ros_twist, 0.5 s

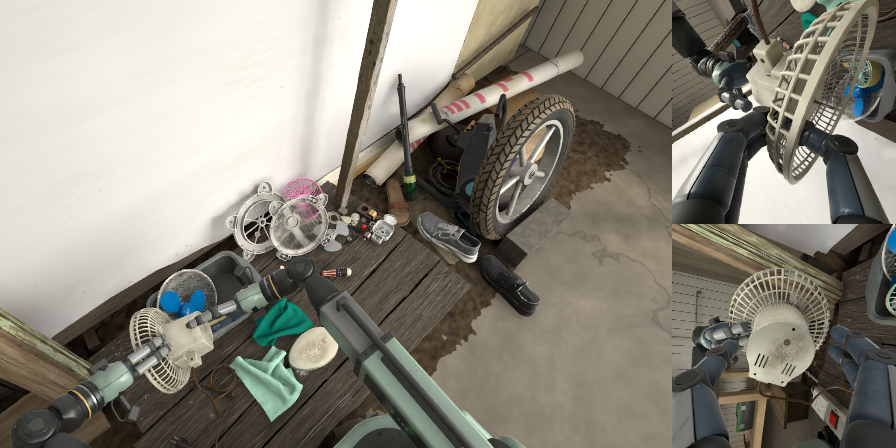R 651 6 427, 31 90 -29, 18 -36 -92, 102, tips 0 -60 145, 12 59 147, -12 59 147. L 654 103 461, 21 -87 -46, 43 50 -75, 0, tips 0 7 143, 12 -5 146, -12 -7 146. Camera 250 83 1340, 36 -43 -82, -68 -72 8

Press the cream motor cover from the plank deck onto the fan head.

right_twist: {linear: {x: -0.023, y: -0.070, z: 0.020}, angular: {x: 0.00, y: 0.00, z: 0.00}}
right_gripper: {position: 0.102}
right_thumb: {thumb_x: 0.000, thumb_y: 0.000, thumb_z: 0.000}
right_index: {index_x: 0.000, index_y: 0.000, index_z: 0.000}
right_middle: {middle_x: 0.000, middle_y: 0.000, middle_z: 0.000}
left_twist: {linear: {x: 0.000, y: 0.000, z: 0.000}, angular: {x: 0.00, y: 0.00, z: 0.00}}
left_gripper: {position: 0.000}
left_thumb: {thumb_x: 0.000, thumb_y: 0.000, thumb_z: 0.000}
left_index: {index_x: 0.000, index_y: 0.000, index_z: 0.000}
left_middle: {middle_x: 0.000, middle_y: 0.000, middle_z: 0.000}
